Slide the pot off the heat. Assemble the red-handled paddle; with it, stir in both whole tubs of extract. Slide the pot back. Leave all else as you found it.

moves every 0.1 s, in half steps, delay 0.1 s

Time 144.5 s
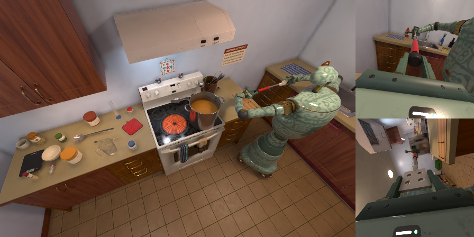C551 R786750579407500464500600500063e886723552 L703751547593500536536500407032e639737457

L511498502
L512500504
L512500504
L517498503
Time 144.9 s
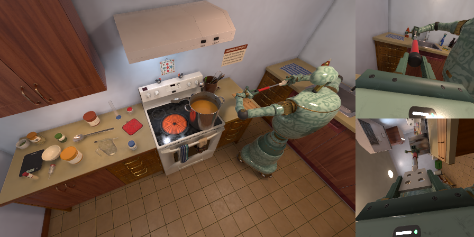C551 R786750579407500464500600500063e886723552 L705751548593500536536500407032e640738458

L521498506e499498510
L523498506
L527498508500502500500
L530500509
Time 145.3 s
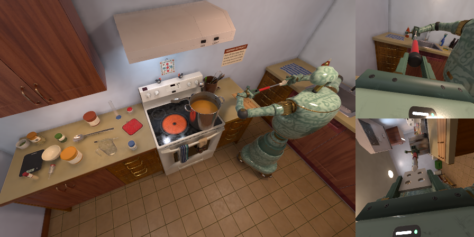C551 R787750580407500464500600500063e886723552 L708751549593500536536500407032e640738460

L532500508
L532500505
L530498506
hold
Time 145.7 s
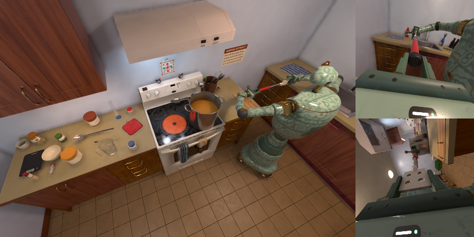C551 R789750580407500464500600500063e887723551 L709751550593500536536500407032e640739461

hold
hold
L526498502
L520498501
L511500498
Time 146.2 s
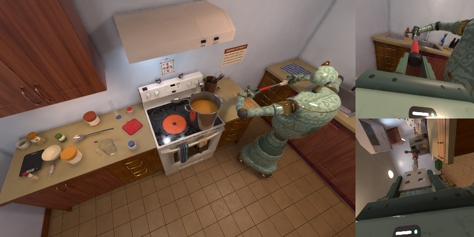C551 R789750580407500464500600500063e887723551 L709751550593500536536500407032e640738461

L501500494
L493498493
L487498492
L488498493
